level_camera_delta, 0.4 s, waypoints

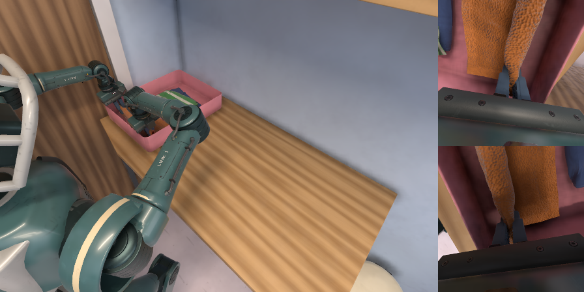R -271 665 708, 1 98 22, 69 -17 71, 8. L -427 666 855, 16 98 6, -69 16 -71, 8. Base. Camera 1475, 1 72 69, 100 -2 0

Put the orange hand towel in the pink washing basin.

R499511500491500506498 L499511499492500507497
